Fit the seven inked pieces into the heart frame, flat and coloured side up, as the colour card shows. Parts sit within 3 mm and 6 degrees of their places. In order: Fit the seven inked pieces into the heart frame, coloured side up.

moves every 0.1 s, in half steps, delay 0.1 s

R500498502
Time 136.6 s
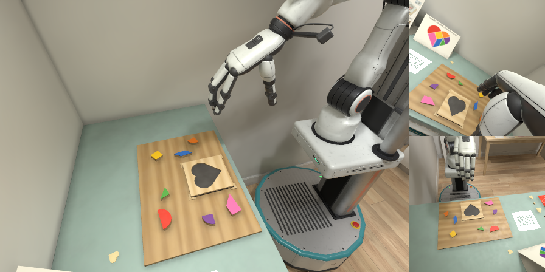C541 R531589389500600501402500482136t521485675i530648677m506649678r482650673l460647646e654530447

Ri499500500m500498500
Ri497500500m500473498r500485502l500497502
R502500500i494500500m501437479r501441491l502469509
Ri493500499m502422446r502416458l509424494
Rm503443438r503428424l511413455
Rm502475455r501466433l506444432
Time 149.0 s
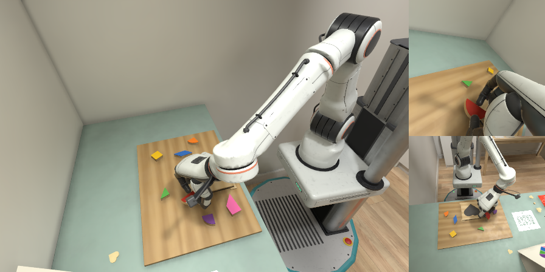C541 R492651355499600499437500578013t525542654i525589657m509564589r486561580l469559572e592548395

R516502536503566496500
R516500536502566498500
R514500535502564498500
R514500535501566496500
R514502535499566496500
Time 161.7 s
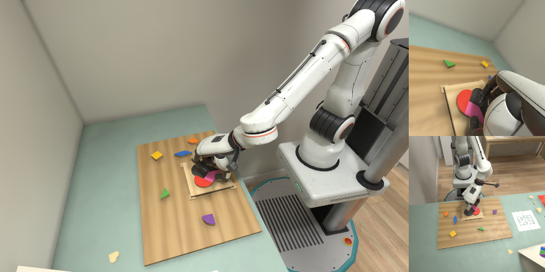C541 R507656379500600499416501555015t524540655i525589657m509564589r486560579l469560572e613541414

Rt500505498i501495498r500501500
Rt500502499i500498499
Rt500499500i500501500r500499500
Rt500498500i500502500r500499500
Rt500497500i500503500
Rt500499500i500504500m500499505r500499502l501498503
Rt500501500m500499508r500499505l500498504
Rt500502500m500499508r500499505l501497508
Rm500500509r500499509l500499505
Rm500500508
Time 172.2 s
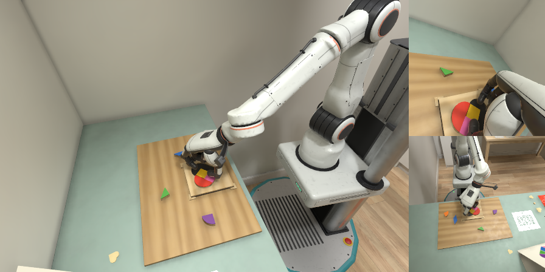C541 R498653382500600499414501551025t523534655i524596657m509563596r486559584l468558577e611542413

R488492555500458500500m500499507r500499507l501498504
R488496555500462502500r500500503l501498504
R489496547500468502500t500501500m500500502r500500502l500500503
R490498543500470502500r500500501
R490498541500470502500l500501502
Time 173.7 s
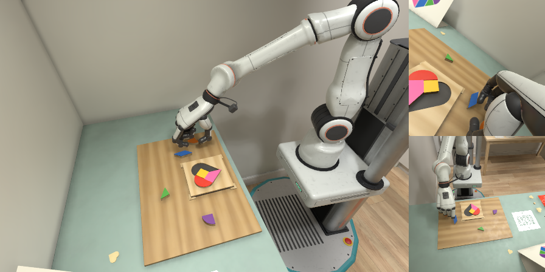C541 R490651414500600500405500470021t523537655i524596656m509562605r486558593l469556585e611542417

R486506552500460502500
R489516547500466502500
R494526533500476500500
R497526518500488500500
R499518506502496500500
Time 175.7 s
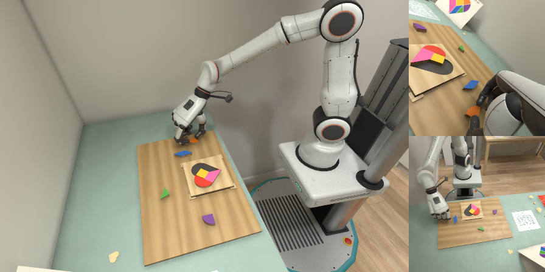C541 R487658426501600501419501441013t524541655i525589657m509562602r486558591l470556582e597544423

R502492500t501507498i501493498m500500495r500500496l501501496
R502484498500502500500m500500496r500500496
R502472490500508500500m500500496r500501496l501501497
R502466480500518500500i501493497m500500496r500501496l500501497
R504468466500530500500m500500496r500501496l500501497
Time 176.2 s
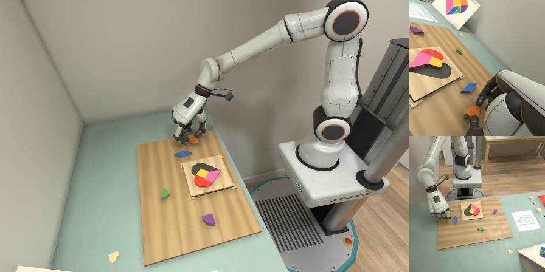C541 R487654424501600501417501444013t525541655i525589657m509562596r486558586l470557578e599544422

R508478457500538500500m500500496r499501496l500501497
R509488455502538500500m500500496r499501496l500501497
R508494461502532500500
R507496465500530500500m500502498r500502498l500501498
R506498467500530502500
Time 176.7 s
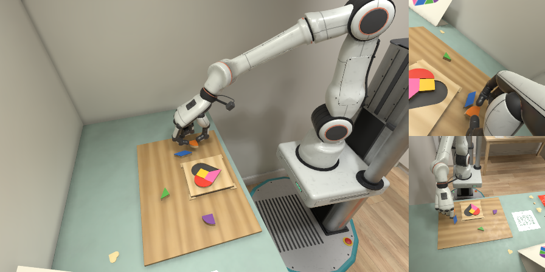C541 R489650414501600501404501474013t525541655i525589657m509562590r486559580l469559573e610542417

R504498466500528502500
R504498468500526500500
R506500471500526500500
R506500471500528500500
R504498468500528500500
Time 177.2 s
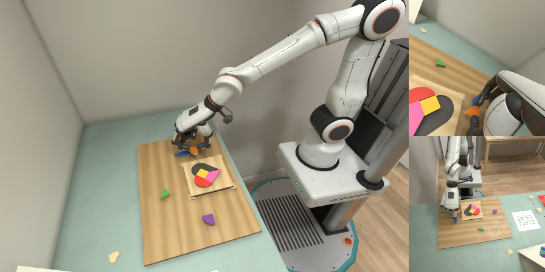C541 R490650405500600500400500500014t525541655i525589657m509564590r486560580l469560572e615541416

R504498466500530500500
R504500466502530500500
R504500466502530500500
R506500460500536500500
R507498454500540500500
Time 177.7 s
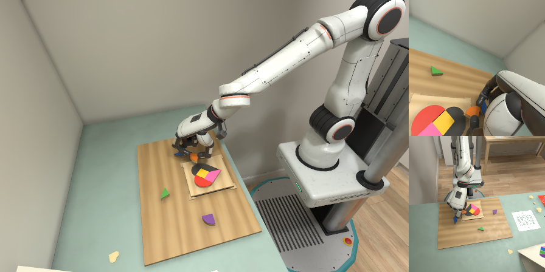C541 R491650396500600500404500528014t525541655i525589657m509564590r486560580l469560572e614541416

R506502458500536500500
R504506470500528498500
R503510482500516498500
R502508492500506498500
R502504498
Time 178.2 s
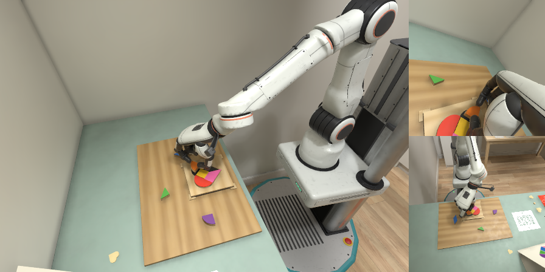C541 R492651387500600500414499551014t525541655i525589657m509564590r486560580l469560572e608542412

hold
hold
R502502502498500502500
R501506504495498503500
R501508504
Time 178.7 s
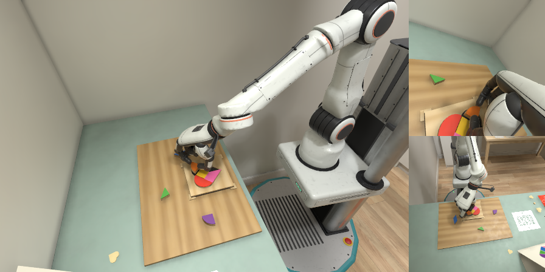C541 R492652387500600499414500551014t525541655i525589657m509564590r486560580l469560572e607542412

R500508502
R502508500
R504510499
R502508500
R500508500
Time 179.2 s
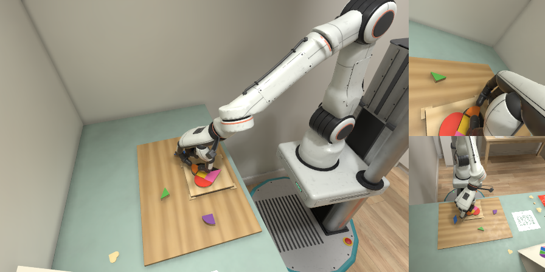C541 R492655387499600498414500551014t525541655i525589657m509564590r486560580l469560572e607542412

R500506500
R500502500
R500500500
hold
hold
Rt500503499i501496498
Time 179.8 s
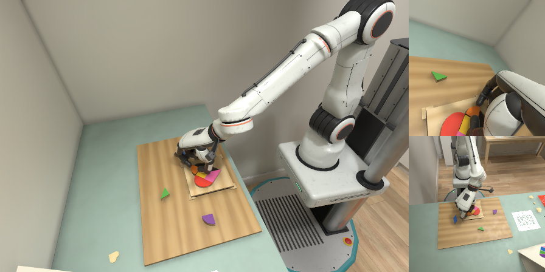C541 R492656387499600498414500551014t524541655i525589657m509564590r486560580l469560572e606542411

Rt500499500i500499500
Ri500501500
Rt500498500i500502500
Rt500497500i500503500
hold
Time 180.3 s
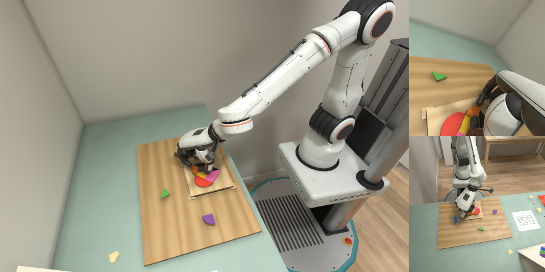C541 R491656387499600498414500551015t524540654i525590657m509564590r486560580l469560572e606542411

hold
Rt500498501
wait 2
R502492500t500495501i499505500m500499502r500499502l500499502
R502486498t499494500i499505499m500499508r500498506l500500504
R503478484500492502500t499497500m500499508r500498505l500498505
R506476467500484500500t500502499m500500509r500498509l501497508
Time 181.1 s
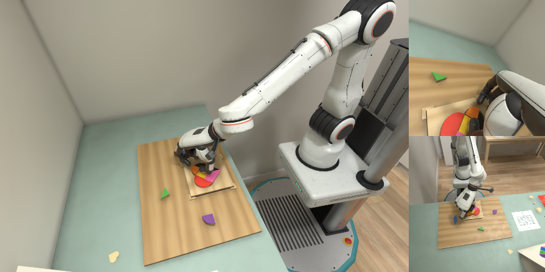C541 R492654386499600498414500551023t524534655i524595657m509563592r486559582l469559574e607542412

R514482446500474500500m500500508
R518490428500466500500t500503500r500499506l500500504
R520496414500460500500m499499504r500500503l501500502
R522498405500456500500t500501500r500500503l501500502
R523498401500454500500i500499500m500500501
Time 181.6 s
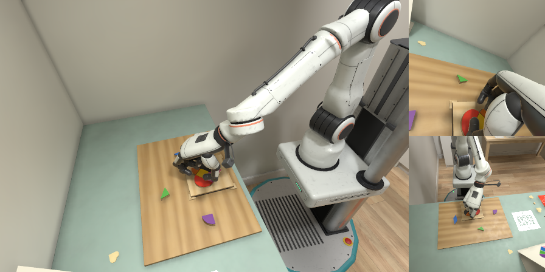C541 R495651370499600499404499527021t524537655i524597656m509562604r486557592l469557582e610542412

R523498401500454500500l500499502
R522502408498458498500
R519510420496462497500
R516518440496472499500
R509522461496482499500
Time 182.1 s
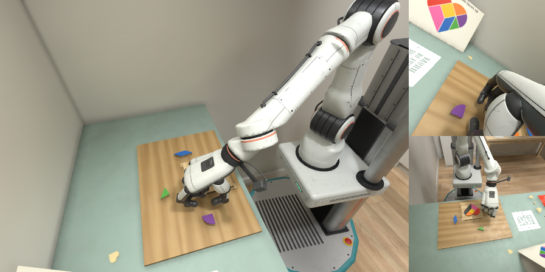C541 R501652345500600501401500487020t524537654i524596657m509562605r486557594l469555585e608542409

R506524481496490499500
R503520496
R502514502
R500506502
R500502502500500500500
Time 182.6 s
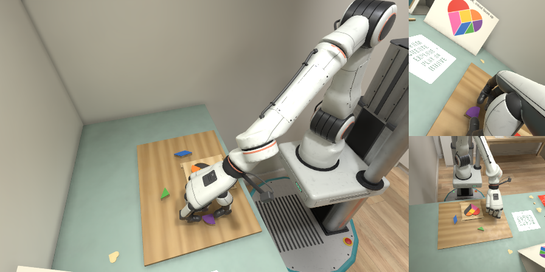C541 R502658339500600500402500478020t524537654i524596657m509562605r486557594l469555585e605543406

hold
hold
R502498502t500502500i500497500
Rt501504500i501495500
Ri501495500
Rt501503500i501495500
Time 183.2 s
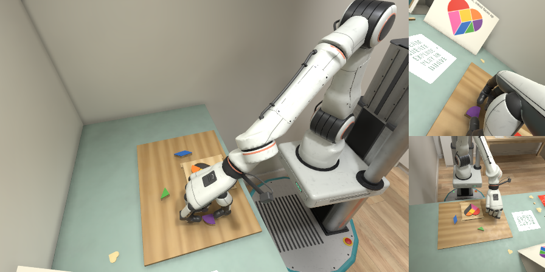C541 R502658339500600500402500478018t524539654i524594657m509562605r486557594l469555585e605543406

Rt500502500i500495500
Rt500502500i500495500
Rt500498500i500499500
Rt500501499i501497498m500500499r500500499l501500499
R502500502t500504498i501496497m500499495r500500496l501501496
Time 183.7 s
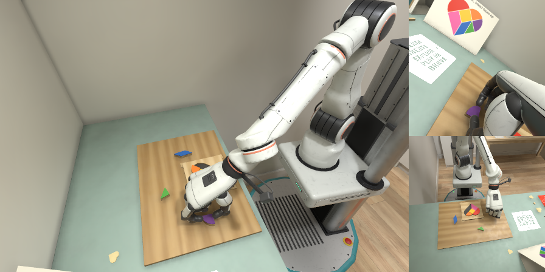C541 R502658339500600500402500478013t525541655i525589657m509562605r486557594l469555585e605543406

R502498502t500507498i501493497
R502490502m500500495r500500496l501501496
R502482502m500500495r500500496l501501496
R500470510500510500500r500500496
R501464518500522500500m500500496r500501496l500501497
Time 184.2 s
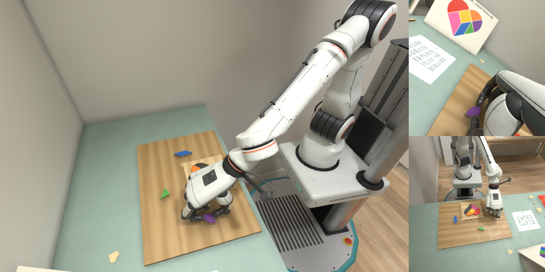C541 R502656339500600500402500478013t524540655i525588657m509562599r486557589l470557580e605543407

R499466528500536500500m500500496r499501496l500501497
R497478538500548500500
R497490546500558500500m500500496r499501496l500501497
R496496550502564500500
R496500552502566498500m500501497r500501497l500501497
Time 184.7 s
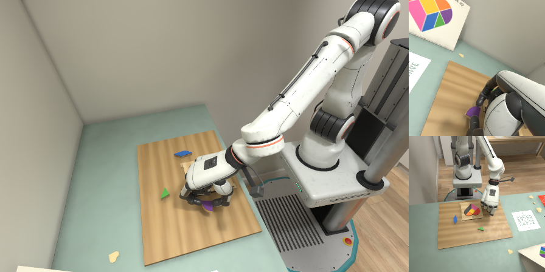C541 R502650348500600499401500515013t524540655i525588657m509561593r486558583l469558575e608542408

R496500552502566498500m500502498r500502498
R496500554504568499500
R496502554504568499500
R496502552502566498500r499502499
R496500552502566498500
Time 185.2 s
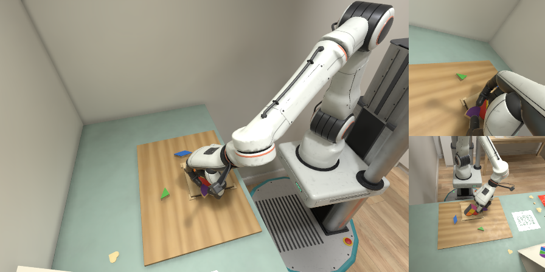C541 R500649362499600499429500570014t524540655i525588657m509563589r486560580l469559572e601544403

R498500555502568498500
R496502554502566498500
R496502552502566498500
R496500554502568498500
R496500554500568498500
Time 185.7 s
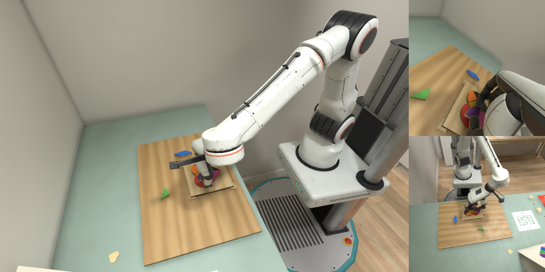C541 R499649375499600499483501599014t524540655i525588657m509563589r485561579l469559572e590548398

R496502552500566498500
R497502548500560498500
R498500542500552498500
R500502533500540498500
R500506522500526498500
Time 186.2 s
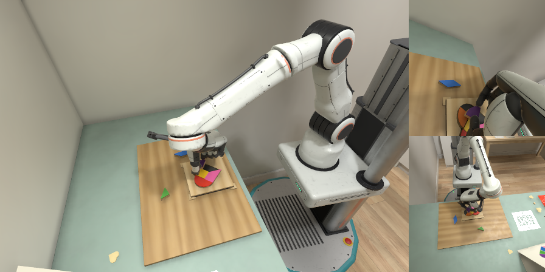C541 R498649388499600499540501592014t524540655i525588657m509563589r485561579l469559572e579553398

R502508513500514498500
R500508508500506500500
R501504504
hold
hold
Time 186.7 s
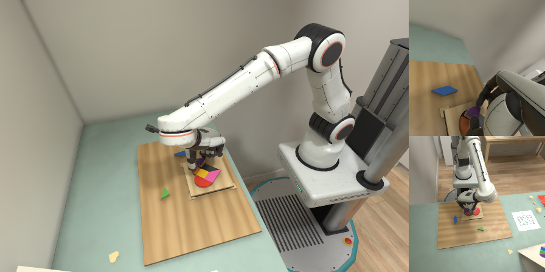C541 R498652391500600500552501586014t524540655i525588657m509563589r485561579l469559572e575554398

R502500502501502504500
R503504505501504506500
R503506505499502504500
R502508502
R500510498
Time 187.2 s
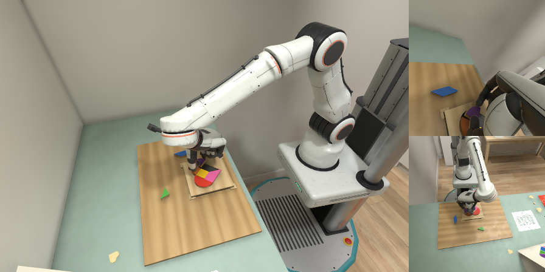C541 R498653392497600500553502585014t524540655i525588657m509563589r485561579l469559572e576554399

R500510498t501508497i501494498
R500508498
R500506500
R500504502
R497502504
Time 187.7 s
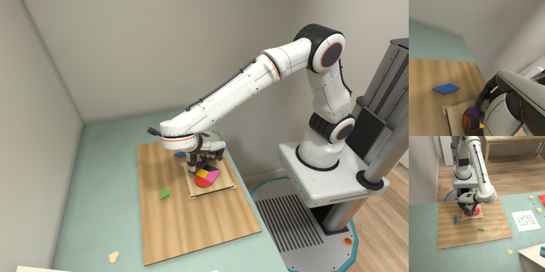C541 R497655391497600500553502585014t524541655i525588657m509563589r485561579l469559572e575555398

hold
hold
hold
hold
hold
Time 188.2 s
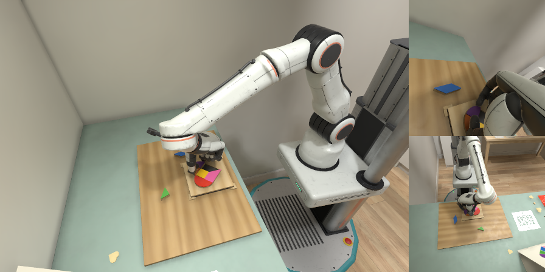C541 R497656391497600500553502585013t524541654i525589657m509563589r485561579l469559572e574555398

Rt501504498i501495498
Rt500501500i500499500
Rt500499500i500501500
Rt500498500i500502500
Rt500497500i500503500
hold
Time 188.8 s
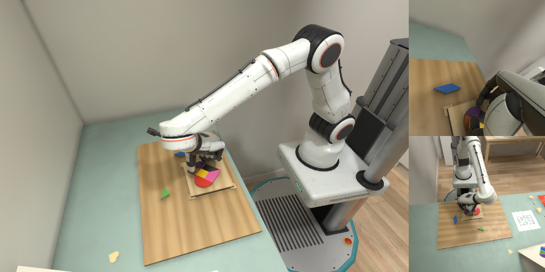C541 R497656391497600500553502585016t524540654i525591658m509563589r485561579l469559572e574555398

hold
Rt500498501r501500500l499500500
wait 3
R502492502t500502500i500499498m500498516r500496514l502496513
R502486502500498500500t500504501i500499499m500499511r500497510l502497509
R497478507500490500500t500505500
R489474514500480500500t500503500m499501505r499500503l501500503
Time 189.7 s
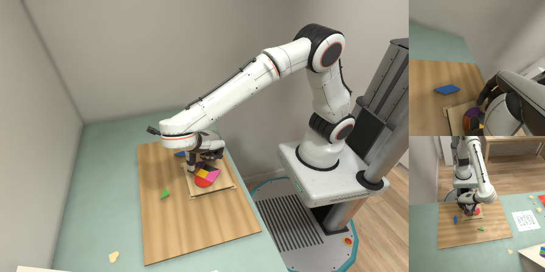C541 R497654392497600500552502586014t524541655i525591656m509562601r486558590l469556582e575554398

R482480521500468500500
R475492526502458500500m500500503r500500503
R470496531502452500500m500500501r500500502l500500501
R467498534502446500500
R467498536502444500500
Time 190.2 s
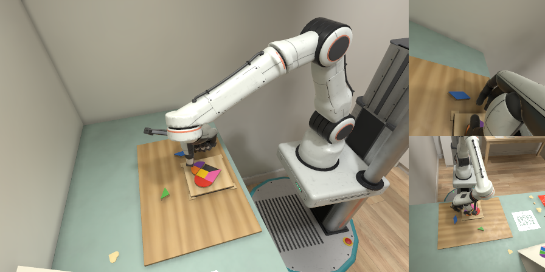C541 R490651398498600499518501598012t524543655i525591657m509562605r486558593l470556584e579552401

R467498536502444500500
R469500533500448500500
R472504529500454500500
R479514523502464502500
R487522516502476502500
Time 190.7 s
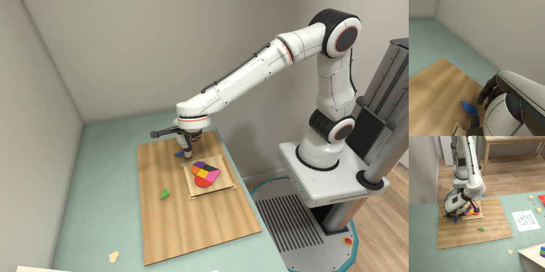C541 R481652406501600500470501595012t524543655i525591657m509562605r486557593l469556584e586548406

R494522509500488502500
R499518504
R502512500
R502506500
hold
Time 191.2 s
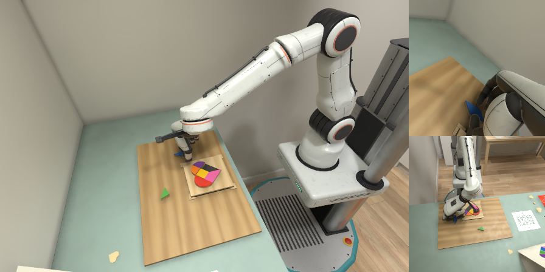C541 R480657408501600500462501593012t524543655i525591657m509562605r486557593l469556584e586548406

hold
hold
R502500502502500502500t500505500i500495500
hold
R502498500500500502500i500495500
Rt500502500i501494500
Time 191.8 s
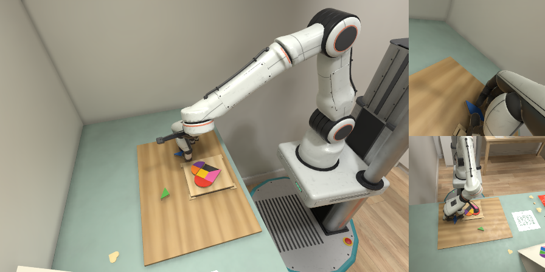C541 R480658408499600500462499593006t524547655i525587657m509562605r486557593l469556584e586548406

Rt500502500i501494500
Rt500498500i500499499
R502500502t500501498i500498497m500500499r500500499l501500499
Rt501504497i501496497m500500496r500500496l501501496
Ri501495497m500500495
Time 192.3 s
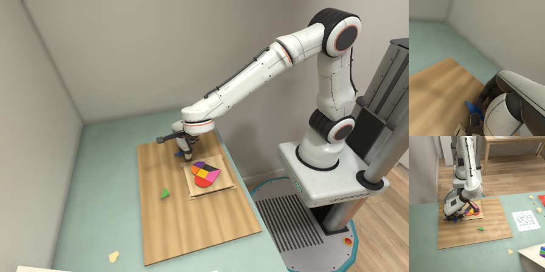C541 R480658408499600500462500593006t524546654i525585656m509562604r486557592l470556583e586548406

Ri501495498m500500495r500500496l501501496
R500492500t500506498i500494498m500500496r500500496l501501497
R502482498i501494498m500500496r500501496l501501497
R511472494500502500500m500500496r500501496l500501497
R523468486500504500500m500500496r500501496l500501497
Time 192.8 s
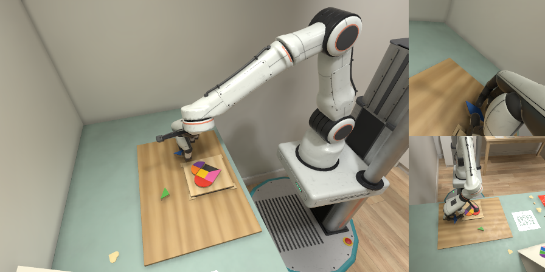C541 R480655408499600500463500593006t524546655i525585657m509562597r486558586l470557578e586548407

R540470471500506500500m500500496r500501496l500501497
R555476458500508500500m500500496r500501496l500501497
R569486446500510498500m500501496l500501497
R576496443498512498500r499501497
R573500447498510498500
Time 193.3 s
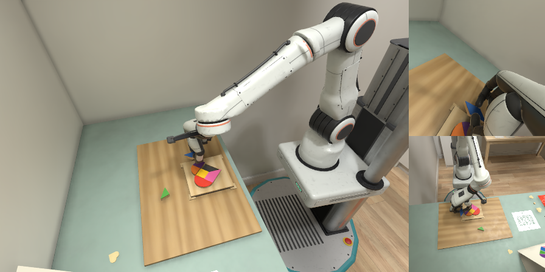C541 R493650397498600500470499595006t524546655i526585657m509563591r486559581l469559573e595545406

R562500455498510498500m500501499r499502499
R547502466499508496500
R533508478499504496500
R518508489
R507506495
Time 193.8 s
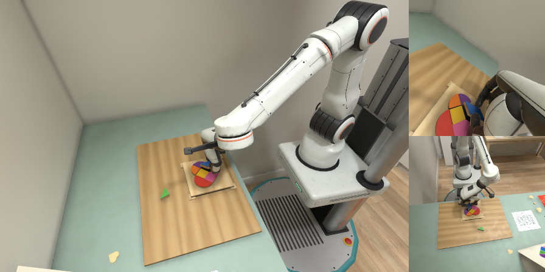C541 R507651387499600500476500597007t524546655i526585657m509564589r485561580l469559572e600544405

hold
hold
R502500502
hold
R502500502500502500500
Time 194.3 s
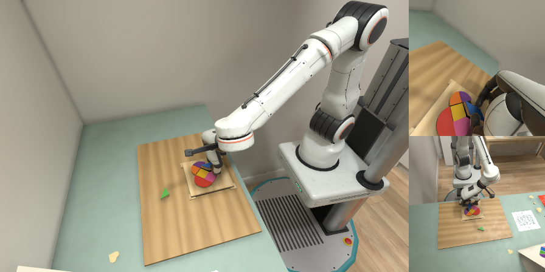C541 R507652387500600500476500597007t524546655i526585657m509564589r485561580l469559572e600544405

R502502502498508502500
R502506502496512501500
R502508502498508502500
R502508502
R500508500
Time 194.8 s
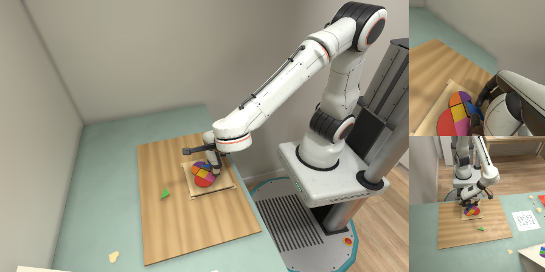C541 R507653387499600498482502598007t524546655i526585657m509564589r485561580l469559572e599544405

R498508498
R498508498
R500508500
R502506500
R504502501
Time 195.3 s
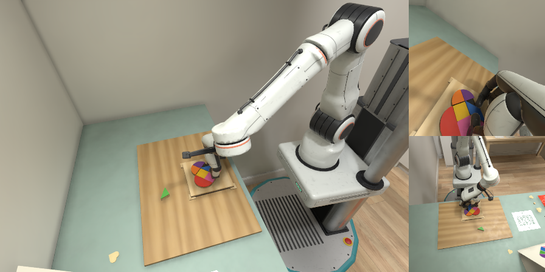C541 R507656386499600498482501598007t524546655i526585657m509564589r485561580l469559572e597545404

R504500501
hold
R502500500
hold
Rt501504499i500495498
Rt500501499i500498499
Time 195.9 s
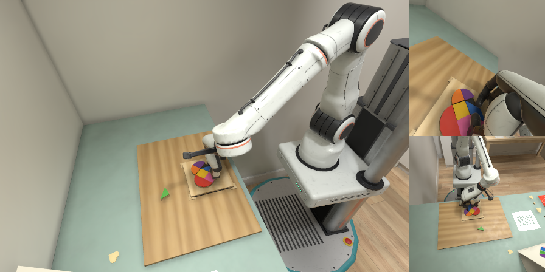C541 R507656386499600498482502598007t524546654i526585657m509564589r485561580l469559572e597545404

Rt500499500i500501500
Rt500498500
Ri500502500
hold
hold
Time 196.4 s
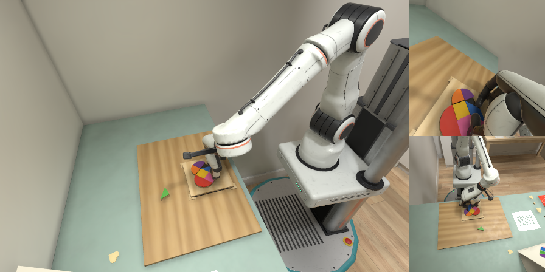C541 R507656386499600498482502598008t524545654i526586657m509564589r485561580l469559572e597545404

Rt500498501
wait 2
Rr501500500l499500500
Rt500496501i500502500
R502492502t500494501i500503500
R500486500500498500500
R489478494500490500500t500498500i499503500m500499504r499499502l502499503
R476476487500480500500t500502500m500498509r499498506l501499504
R463482479500468500500t500503499m500497511r499498505l502497507
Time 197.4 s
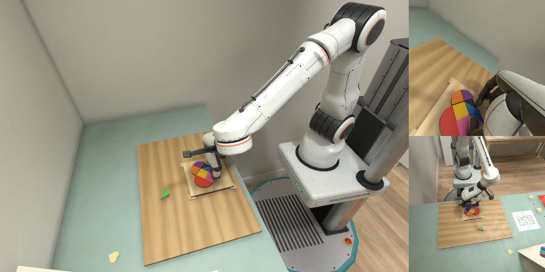C541 R506653385499600498479502598016t524539655i525590657m509563590r486560580l468559573e598544404

R452490473500458502500m500499510r500498509l500499503
R443496467500450502500m500500507l502497505
R438498464500444502500t500501500m500500503r500499507l501498504
R434498461502442502500m500501503r500500503l501498504
R434498461500442502500i500499499r500500502l500500503
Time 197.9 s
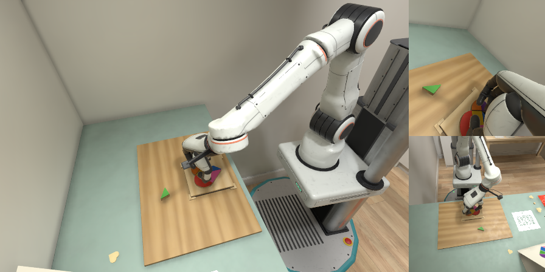C541 R493651377500600499442501581013t524542654i524592657m509561604r486557591l470555581e596545403

R434498461499442504500r500500501
R434498461499442504500l500501502
R440502464497446504500
R445506469497452504500
R459516478497462504500l501500500
